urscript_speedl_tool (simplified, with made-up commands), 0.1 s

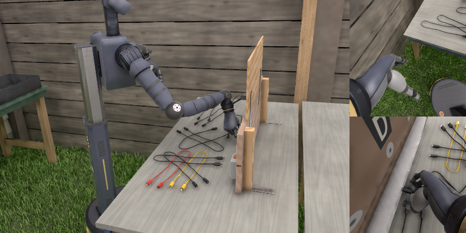R 317 778 1594, 52 84 17, -33 38 -87, 8, tips 15 31 105, 18 63 107, 6 45 63, -10 43 55, -22 42 50. L -180 636 2254, -10 90 -42, -82 -31 -49, 96, tips 15 12 123, 21 -106 124, 4 -106 125, -13 -107 122, -28 -104 102. Base. Camera 828, -2 38 92, 100 5 0

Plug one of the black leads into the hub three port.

right: speedl(in_tool([-0.015, -0.002, -0.083, 0.09, -0.05, 0.02]), a=5)
right: rq_move(219)
right: set_thumb([0.000, 0.000, 0.000])
right: set_index([0.000, 0.000, 0.000])
right: set_middle([0.000, 0.003, 0.009])
right: set_ring([0.000, -0.002, 0.018])
right: set_little([0.005, -0.002, 0.013])
left: speedl(in_tool([0.000, 0.000, 0.000, 0.00, 0.00, 0.00]), a=5)
left: rq_move(0)
left: set_thumb([0.000, 0.000, 0.000])
left: set_index([0.000, 0.000, 0.000])
left: set_middle([0.000, 0.000, 0.000])
left: set_ring([0.000, 0.000, 0.000])
left: set_little([0.000, 0.000, 0.000])
set_base([0.000, 0.000, 0.00])
